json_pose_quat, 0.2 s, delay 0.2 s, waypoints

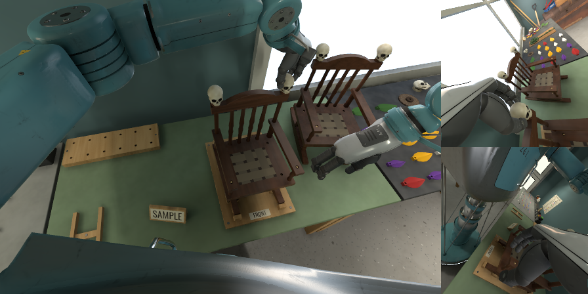R 343 -225 1043, 0 -1 -100, -20 98 -1, 53, tips 15 13 124, 24 80 126, 6 80 125. L 547 -108 1122, 0 0 -100, -78 62 0, 31, tips 15 -23 124, 24 -69 125, 6 -70 125. Base. Camera 106 8 1459, 55 6 -84, 12 -99 0
{"right": {"position": [0.343, -0.225, 1.043], "rotation": [0.001, 0.100, -0.995, 0.003], "gripper": 0.053, "thumb": [0.015, 0.013, 0.124], "index": [0.024, 0.080, 0.126], "middle": [0.006, 0.080, 0.125]}, "left": {"position": [0.547, -0.108, 1.122], "rotation": [0.001, -0.434, 0.901, 0.002], "gripper": 0.031, "thumb": [0.015, -0.023, 0.124], "index": [0.024, -0.069, 0.125], "middle": [0.006, -0.070, 0.125]}, "base": [0.000, 0.000, 0.000]}

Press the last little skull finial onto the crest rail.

{"right": {"rotation": [0.002, 0.106, -0.994, 0.000], "index": [0.025, 0.080, 0.125]}, "left": {"position": [0.547, -0.108, 1.127], "gripper": 0.017, "thumb": [0.015, -0.031, 0.123], "index": [0.024, -0.067, 0.126], "middle": [0.006, -0.067, 0.124]}}
